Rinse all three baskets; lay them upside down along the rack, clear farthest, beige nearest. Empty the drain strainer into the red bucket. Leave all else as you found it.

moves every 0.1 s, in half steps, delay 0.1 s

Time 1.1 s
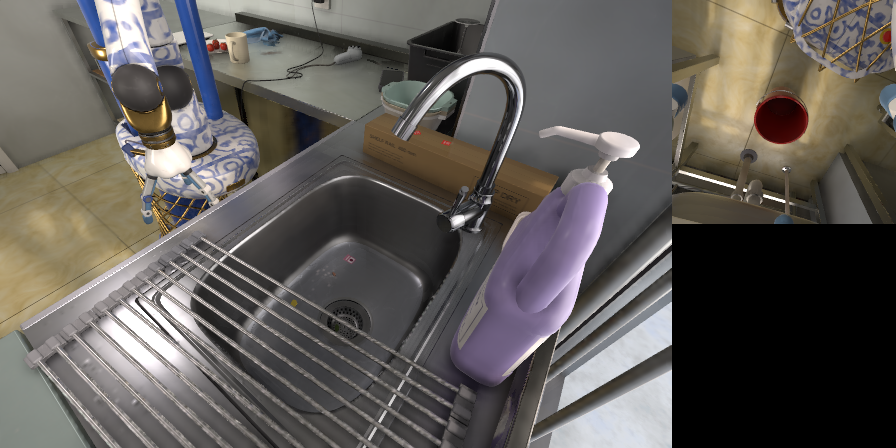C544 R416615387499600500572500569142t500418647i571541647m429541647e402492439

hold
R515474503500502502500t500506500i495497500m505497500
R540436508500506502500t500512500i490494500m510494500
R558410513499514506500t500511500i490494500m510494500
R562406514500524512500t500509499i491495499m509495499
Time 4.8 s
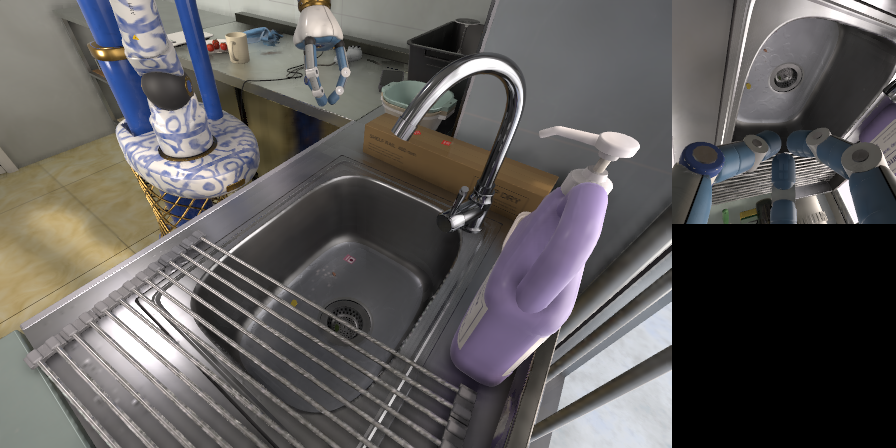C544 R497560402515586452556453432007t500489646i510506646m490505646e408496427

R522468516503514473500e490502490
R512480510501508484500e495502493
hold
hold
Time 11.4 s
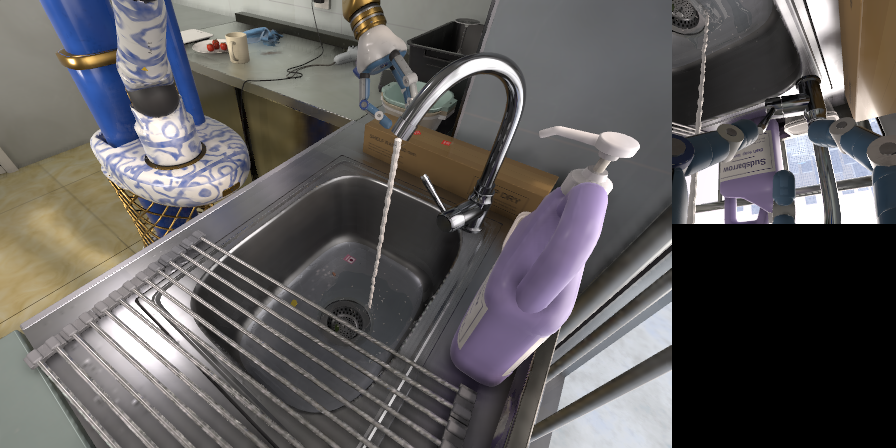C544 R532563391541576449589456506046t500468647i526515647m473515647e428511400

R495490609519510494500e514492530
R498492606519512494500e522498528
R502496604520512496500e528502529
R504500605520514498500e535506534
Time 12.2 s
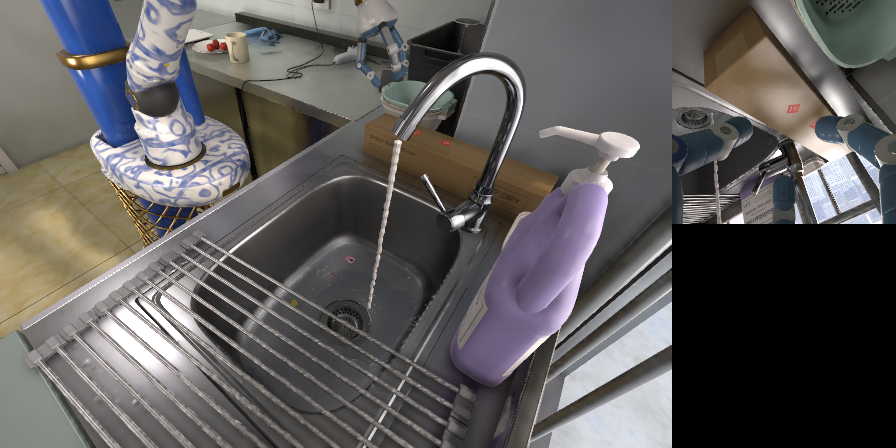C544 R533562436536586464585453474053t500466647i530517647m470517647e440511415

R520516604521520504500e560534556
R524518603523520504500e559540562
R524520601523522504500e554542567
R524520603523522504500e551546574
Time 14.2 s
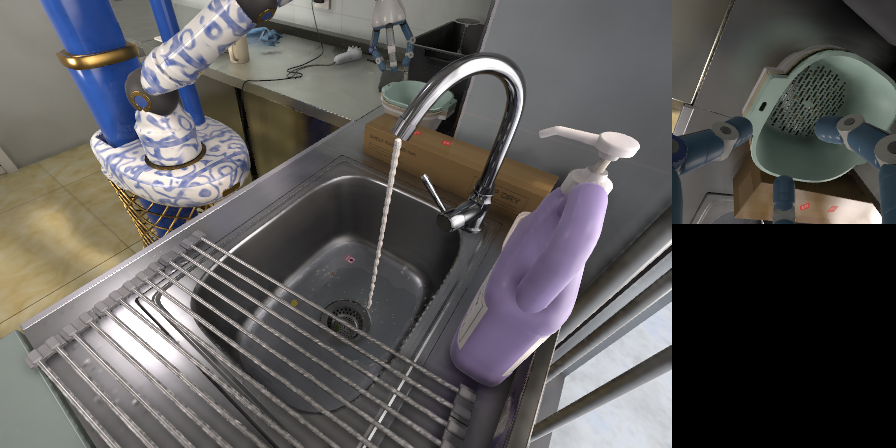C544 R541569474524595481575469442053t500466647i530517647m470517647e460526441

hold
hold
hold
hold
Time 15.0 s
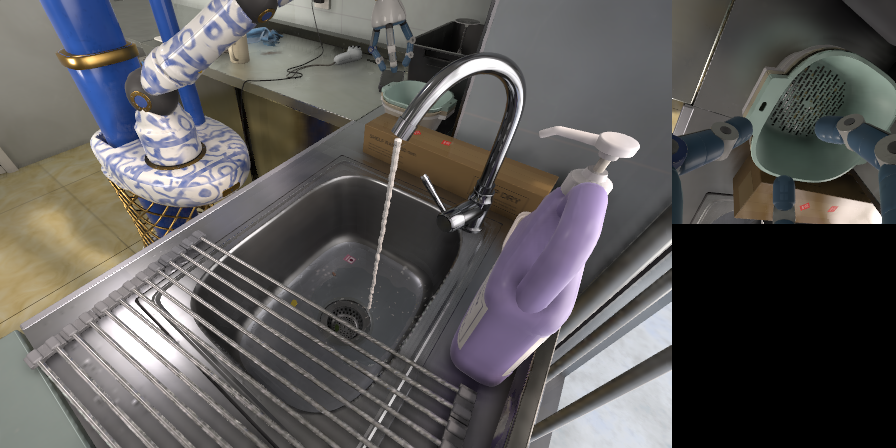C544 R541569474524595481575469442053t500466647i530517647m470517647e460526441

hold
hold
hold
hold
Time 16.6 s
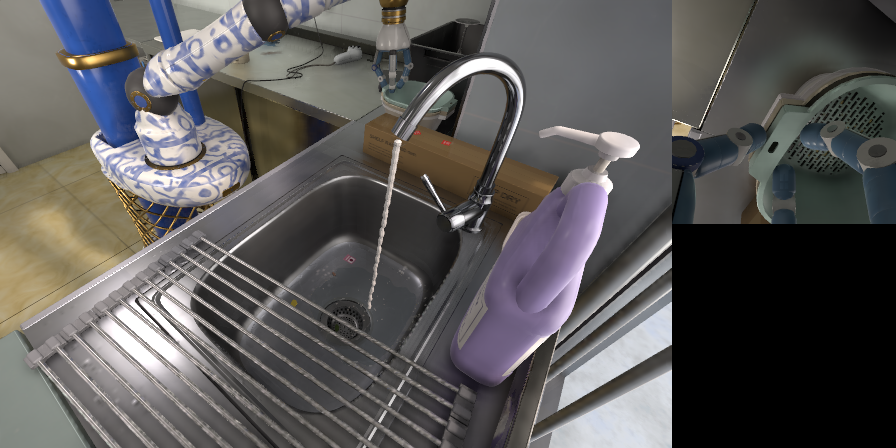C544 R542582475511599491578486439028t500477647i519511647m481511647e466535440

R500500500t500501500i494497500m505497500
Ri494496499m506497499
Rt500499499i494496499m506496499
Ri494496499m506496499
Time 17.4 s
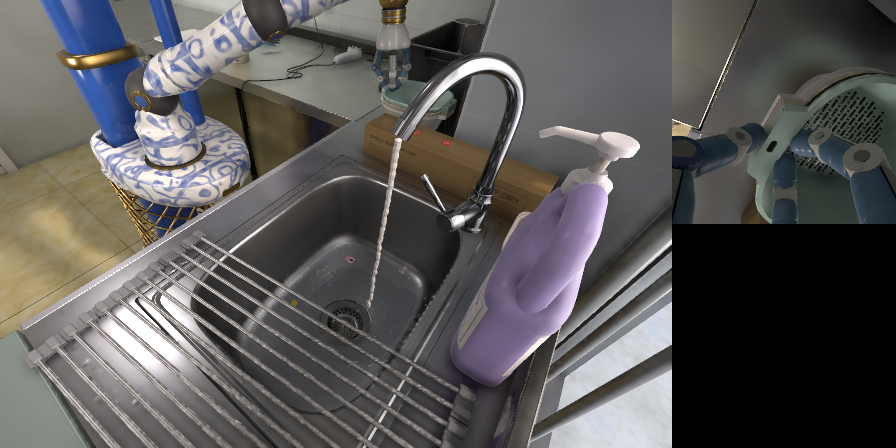C544 R542582475511599491578486439017t500476647i511507647m491507648e466535440

Rt500505498i494496497m507495495
Rt500517493i481489488m519487485
Rt500526486i471483476m529481473
R500496500t500529484i471482474m530480471
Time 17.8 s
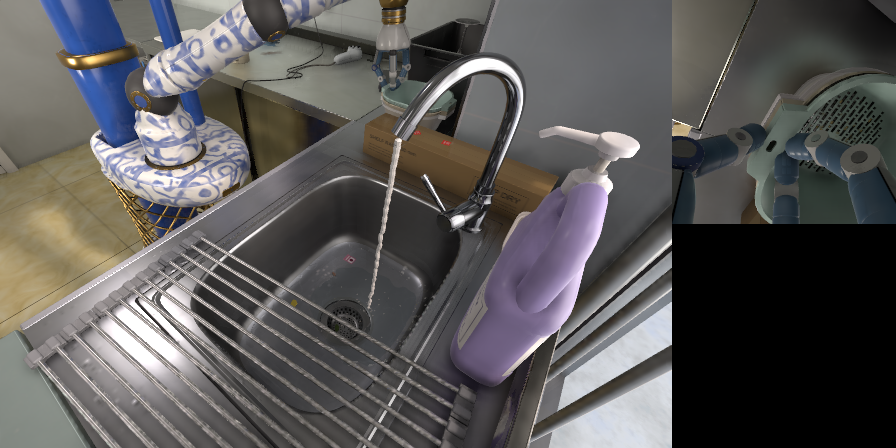C544 R542582475511599491578486439010t500477646i507505645m495505646e466535440

R500486500
R500476500
R497470496500496500500
R495468493500490500500
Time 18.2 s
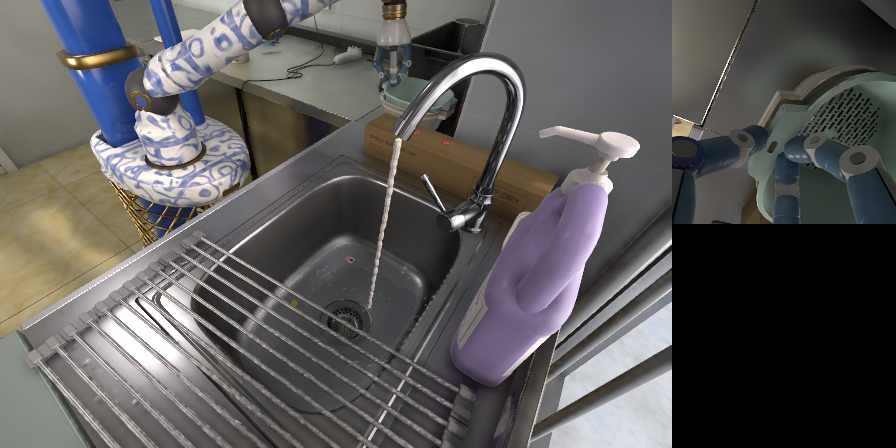C544 R542579475511599491578486439008t500478646i506505644m496505645e465534441

R491470487500480500500
R490474480500470500500e492486469
R489478476500464500500e488488458
R489482474500462500500
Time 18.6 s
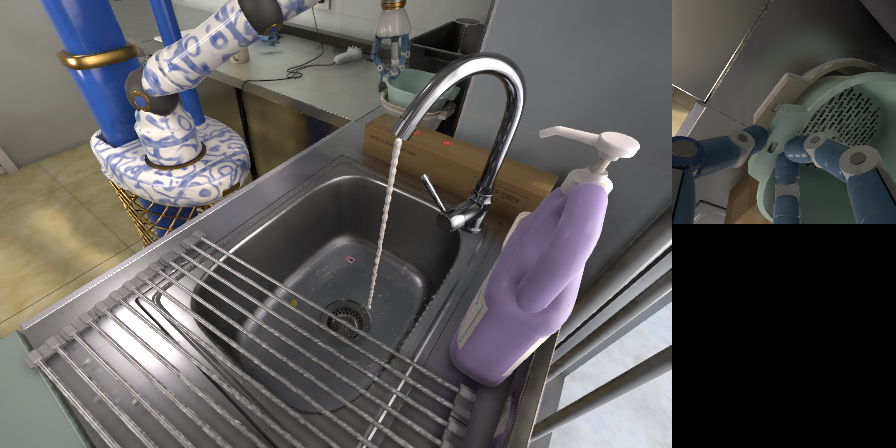C544 R540573472512599494587486453008t500478646i506505644m496505645e464531438

R489490474500462500500
R491498475500464500500
R493504477500470500500
R495510485500478500500
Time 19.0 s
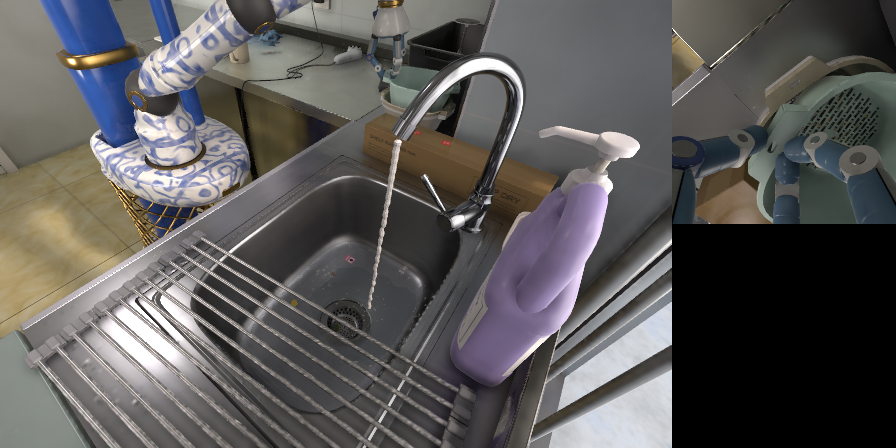C544 R538572467514599497597486478008t500478646i506505644m496505645e461529430

R498518490500488500500
R499522496500494500500
R500514498
hold
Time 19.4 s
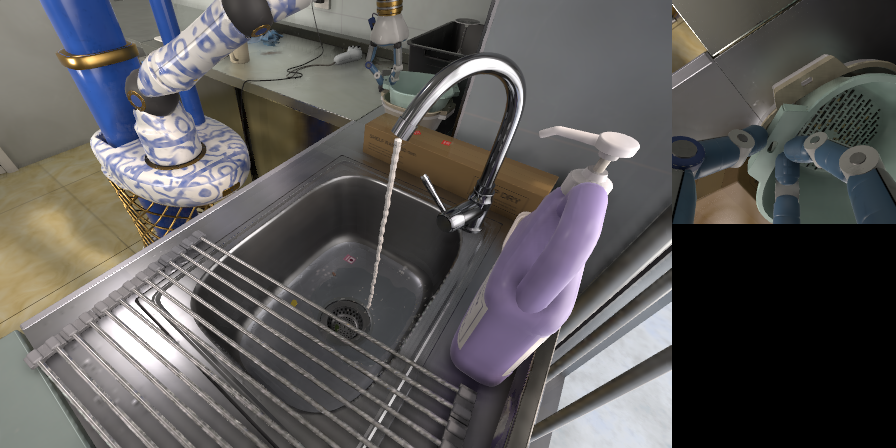C544 R538576465514599498598486486008t500478646i506506644m496505645e460529425

hold
hold
R500502502500500498500t500514494i485490489m516489488
R498502502497500496500t500499500i499500500m501500500
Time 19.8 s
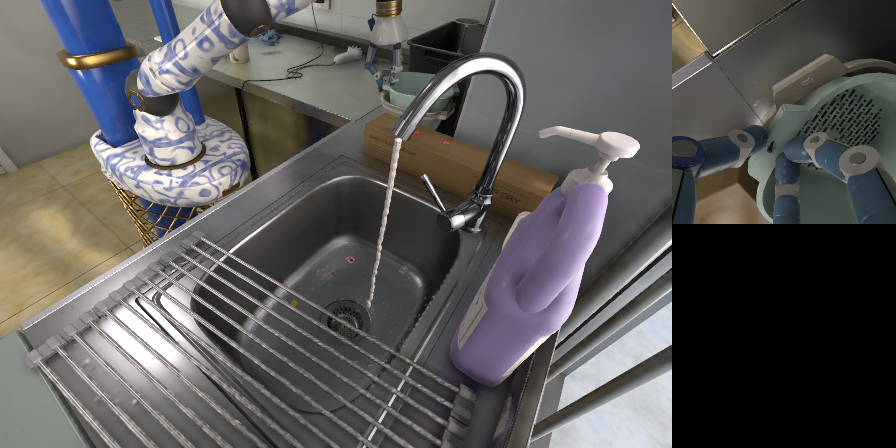C544 R538576465514599498598486486008t500478646i506506644m496505645e460529425

R498500500497502494500i501500500m499500500
R500500500496502493500t500499500i501501500m499501500
R500500500495500493500t500499499i501501499m499501499
R500500500495500493500t500498499i502501499m498501499
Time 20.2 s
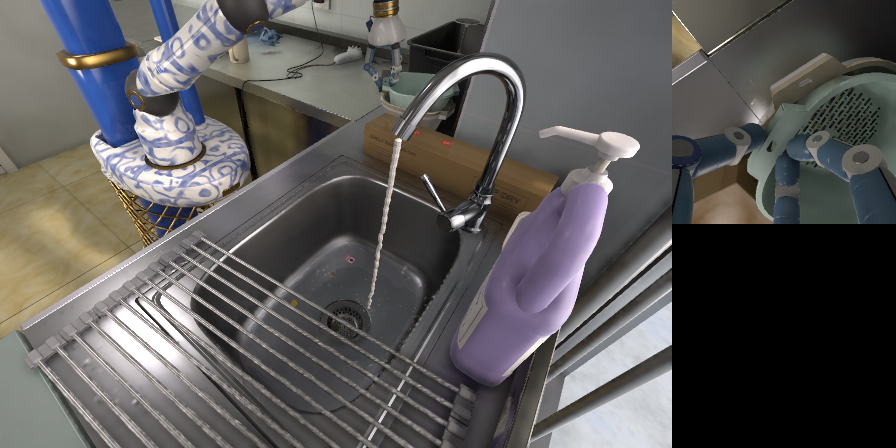C544 R538576465519598496597481486013t500476646i508507645m494507646e459527424

R498500500494500491500t500491500i512506501m489505500e494494491
R498500500494500489500t500488501i515507502m483507501
R498500502491500487500t500492501
R496500503490502482500t500499501i508503501m490504501
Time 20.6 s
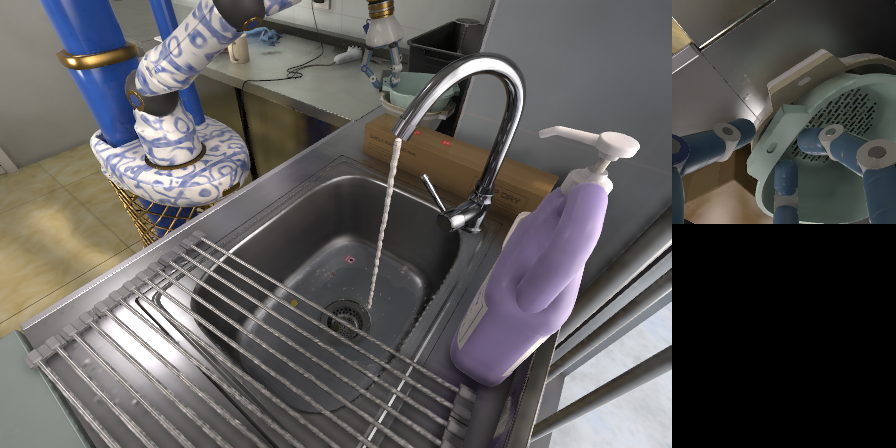C544 R538576465525596491596474487035t500466646i519512646m483512646e458526423

R494500503487504474500t500503500m495502500
R494498501486506468500t500504500
R494500501485506466500t500504500i501500500
R494500503485506464500t500504500e469466506
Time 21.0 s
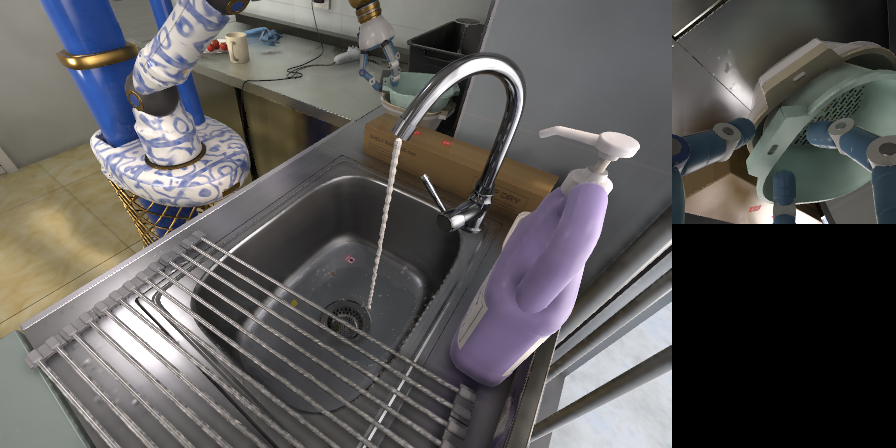C544 R537576465543588481588455488043t500468647i524514646m476514646e452519422

R494500503485506464500
R494500503487506464500
R494502501491504463500
R494502499492502461500
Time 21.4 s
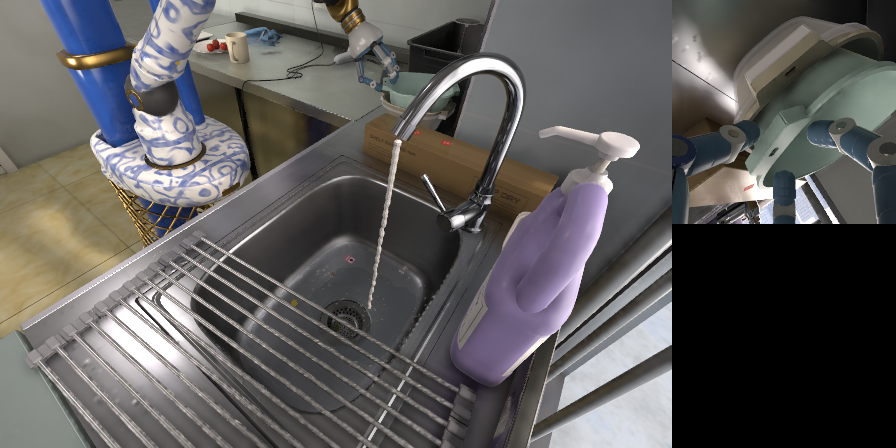C544 R537576466563572470573433490041t500472646i524514646m475515646e446513424

R494502499494498460500e479482508
R494502499497496462500
R496502499501492463500
R496502499501490463500
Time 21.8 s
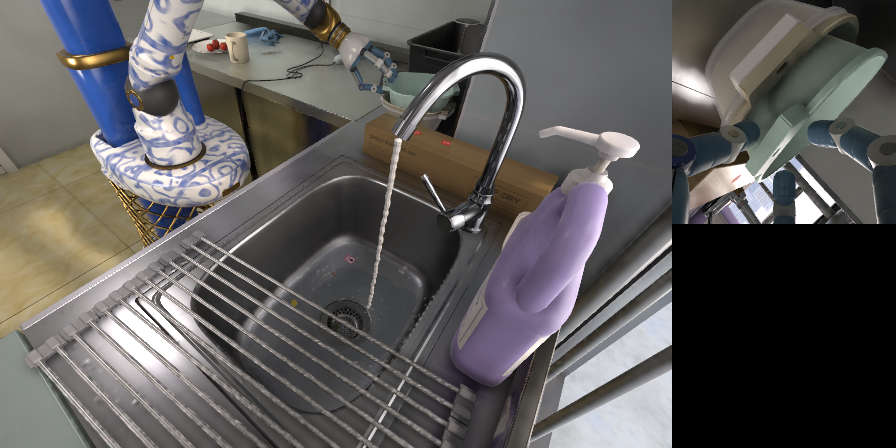C544 R536576465580551470552415494041t500472646i524514646m475515646e441509426

R495504497501486463500
R495504497501484463500
R497504496501482465500
R497502496502480469500
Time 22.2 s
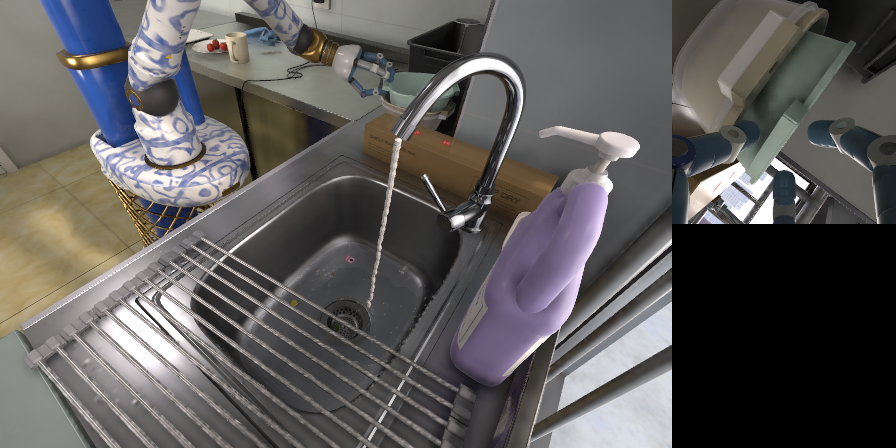C544 R536576465594529479529404497041t500472646i524514646m475515646e440508425

R498502498502486479500
hold
hold
hold
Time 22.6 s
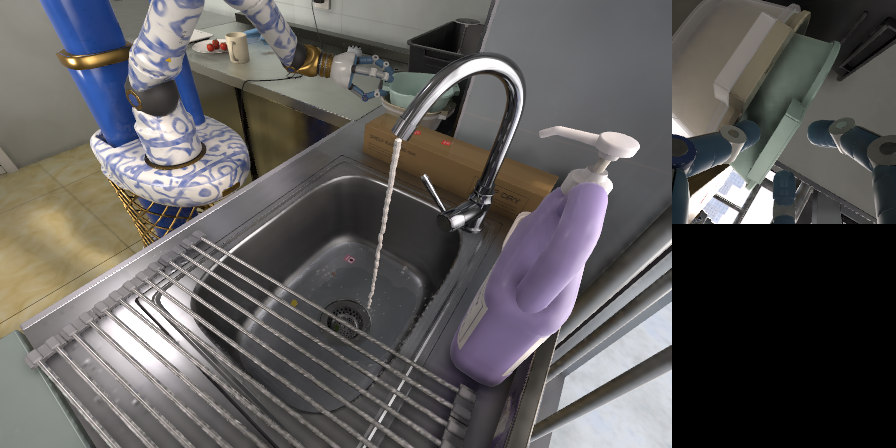C544 R535576466598518487517402497041t500472646i524514646m475515646e442510422

R498500500t500503500i498499500m502499500
R496500503t500505500i496498500m504497500
hold
Rt500505500i496498500m504497500
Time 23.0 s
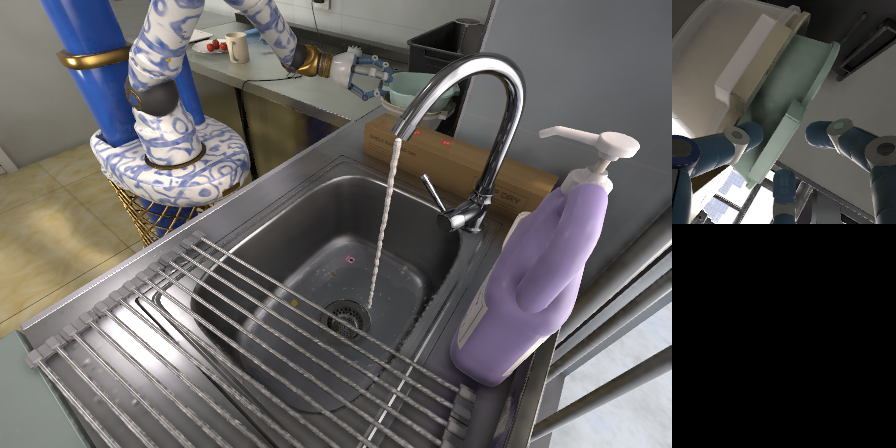C544 R535576466598518487517402498035t500475646i522513646m478513646e442510422

R500500500t500505500i496498500m504498500
Rt500505500i496498500m504498500
Rt500505500i496498500m504498500
Rt500505500i496498500m504498500
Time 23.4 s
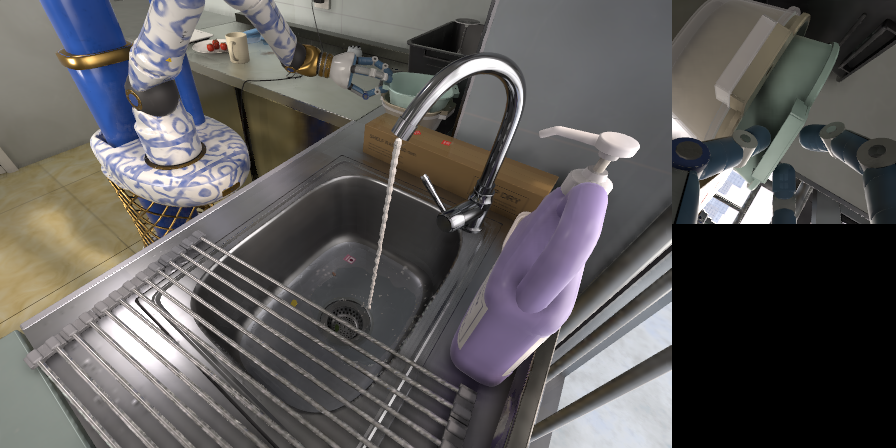C544 R535576466598518487517402498025t500481647i518511646m482510647e442511423

Rt500505500i496498500m504498500
Rt500505500i496497500m504498500
Rt500499500i496497500m504497500
R500498500i500499500m505496500
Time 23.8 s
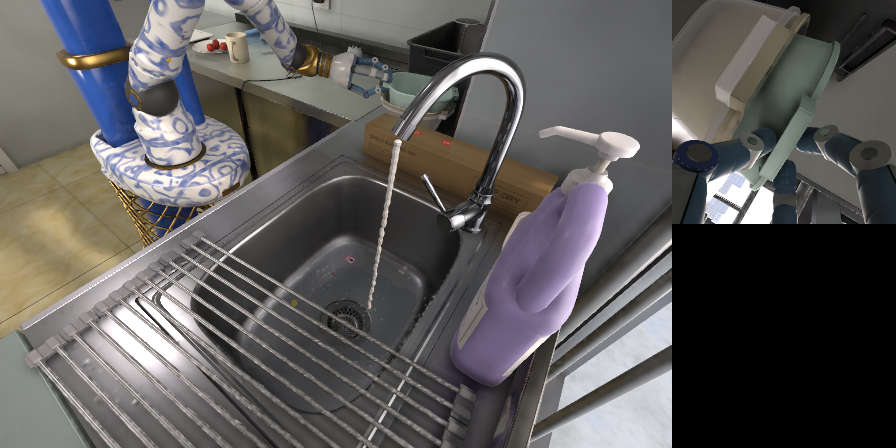C544 R535576466598518487517402498017t500485647i514509647m485509647e442511423

R500494500t500499499m505496499
R500488500500500498500m506496499
R500476500498500492500i501501500m506496499
R498466500499500484500
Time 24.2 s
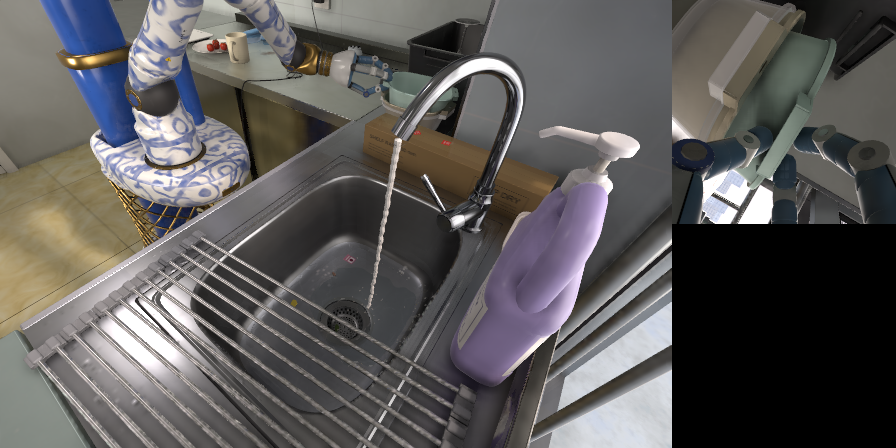C544 R535575466598516487516401498015t500482647i514508647m490507647e442510423

R496452499498500480500m505496500
R494442499497500482500t500506498i494497497m506495496
R492430500497500484500t500514493i484490490m516490488
R490428500500500488500t500522488i475485483m524485479e456472505
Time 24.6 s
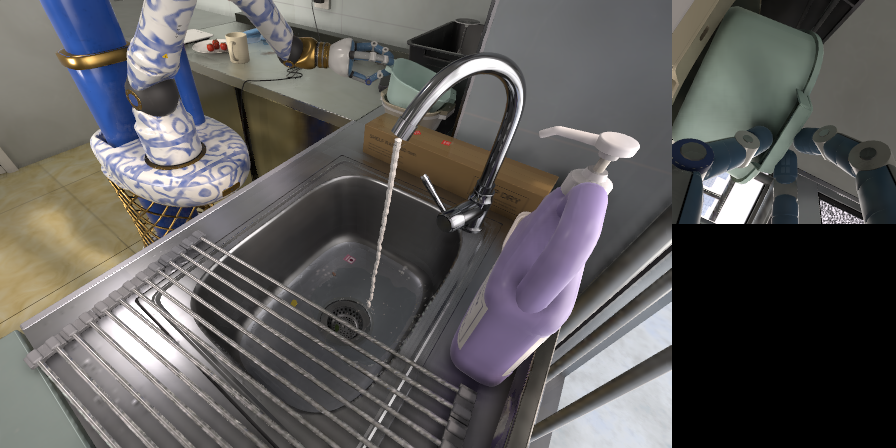C544 R534564466599504487504400500011t500482647i512508646m494505647e439507424

R494452499t500523487i477486483m524483478
R498482500m522484480
Ri480488485
hold
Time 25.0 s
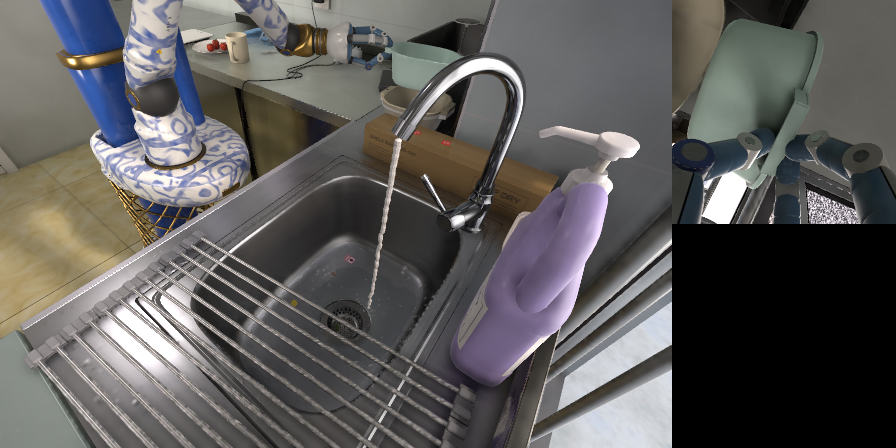C544 R533556466599501487500400499005t500484646i507505643m497505645e432503424

R495500495500502498500
R471500475501516496500
R446498455503530495500
R434498444505538493500
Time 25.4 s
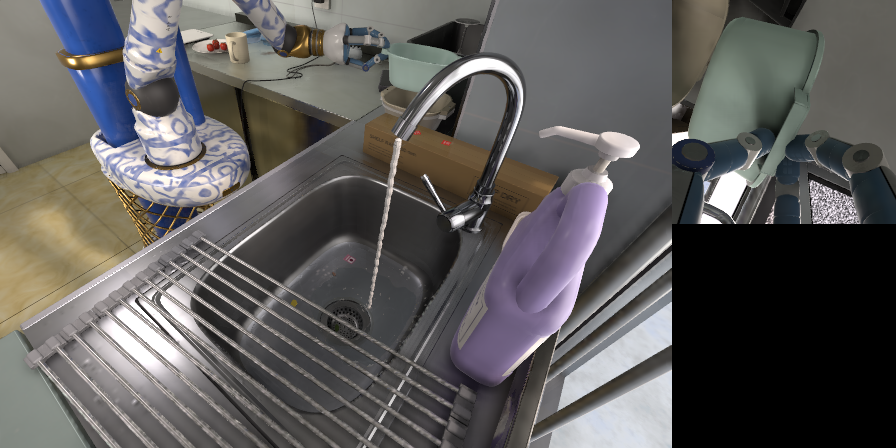C544 R529556462598499480499400499005t500484646i507505643m497505645e432503425

R434498435507540495500
R441500430507540496500
R446498423506542499500
R454498413506542501500
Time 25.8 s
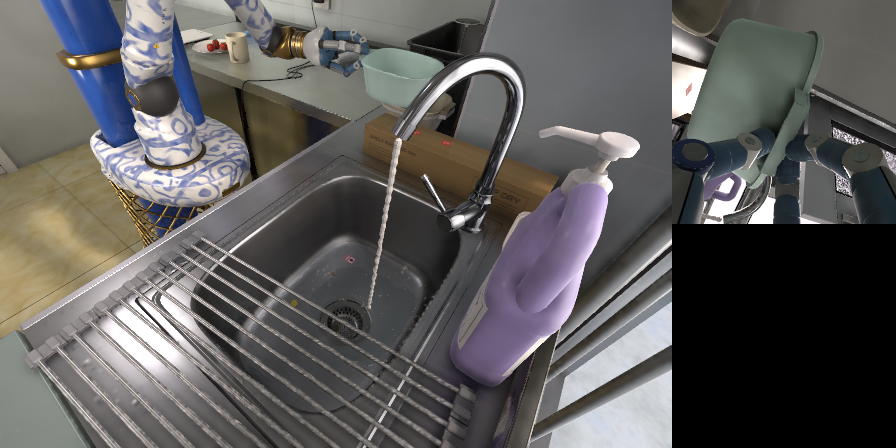C544 R516555448589498455495400495005t500484646i507505643m497505645e428500429

R463498405509540504500
R470502398509538506500e466488492
R473508393510536508500e471492487
R477520394510532508500m521484481
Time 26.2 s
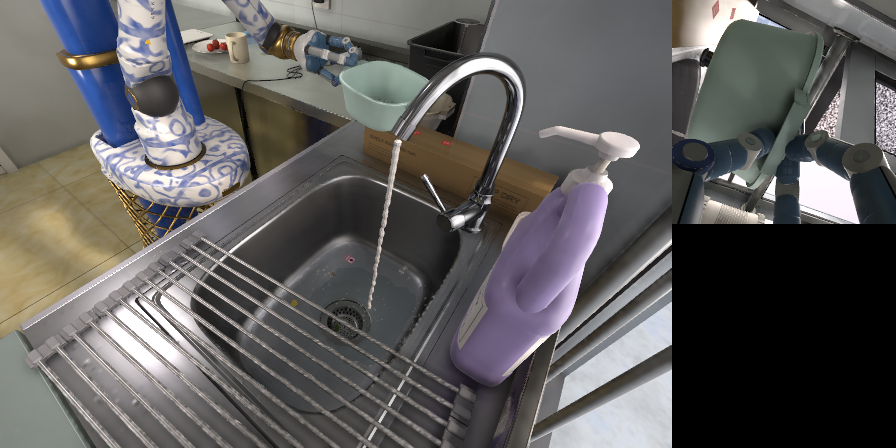C544 R508556428574503433496400491005t500484646i507505643m497505645e421497429

R478530400509528506500
R481544402509524506500
R483554405507520505500
R488560409507516503500
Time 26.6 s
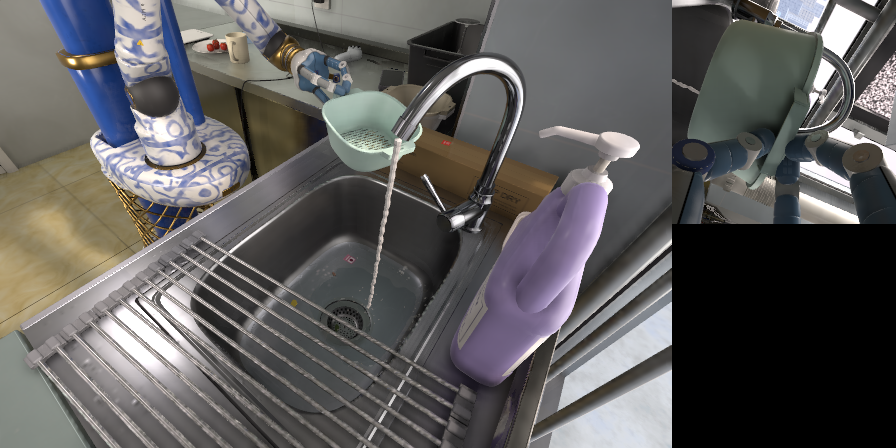C544 R504563406560512421499401485005t500484646i507505643m497505645e419497424

R495558413505512503500
R501554414502510502500e529532441
R510550415502508502500e529536439
R520544415500506500500
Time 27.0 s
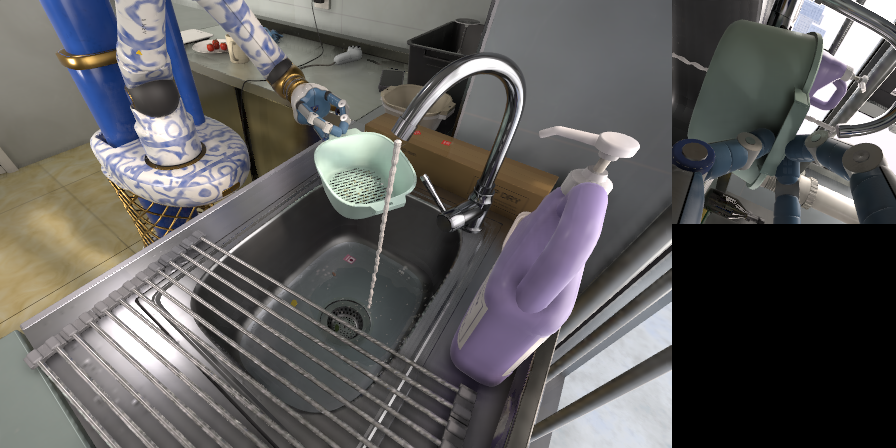C544 R503574391554515417499402482005t500484646i507505643m497505645e425503414

R525536420498506498500
R529532419498504498500
R531532419498504498500
R531532419498504498500
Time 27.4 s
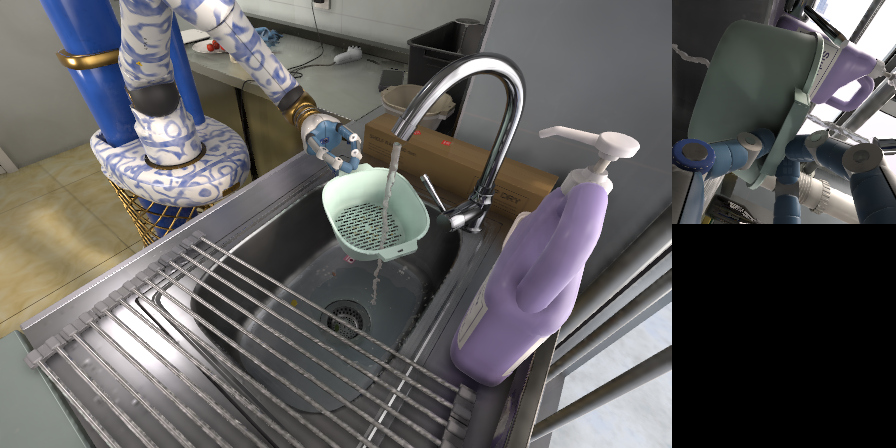C544 R508583371549514414498402483005t500484646i507505643m497505645e430511403

R530530425
R519518451498500500500
hold
hold
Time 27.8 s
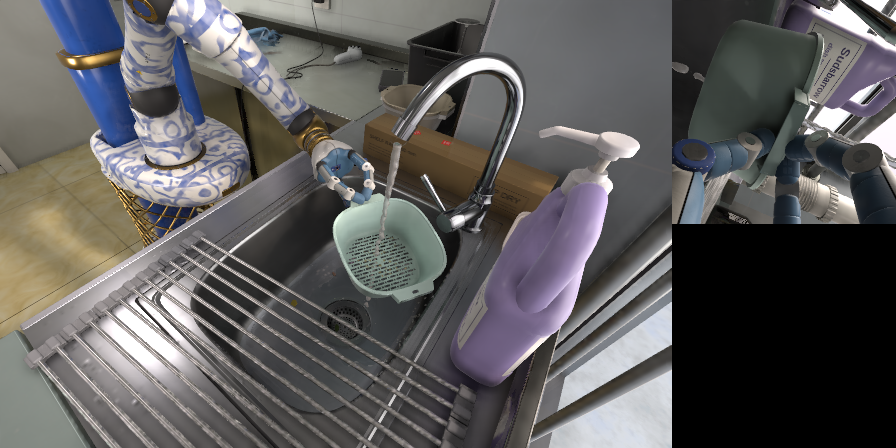C544 R513589358547513413498401484005t500484646i507505643m497505645e434518395

hold
R500500500
hold
Rm520483482
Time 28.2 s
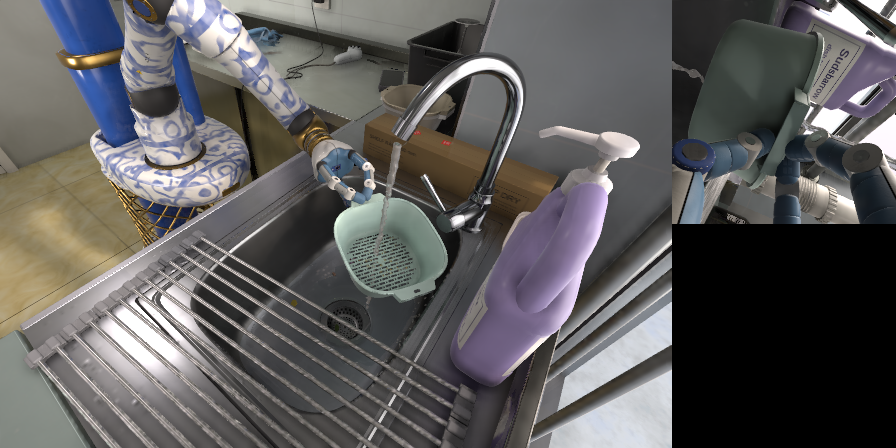C544 R513589358548513413498401484005t500484646i507505643m497505645e434518395

hold
hold
R497498505
R494498509
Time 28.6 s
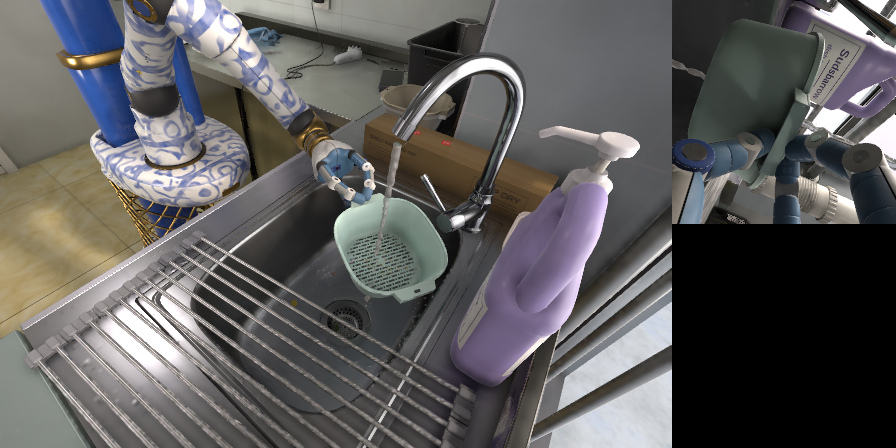C544 R513589358548513413498401484005t500484646i507505643m496505645e434518395

R488498511
R485500507
R486498501
R487498494
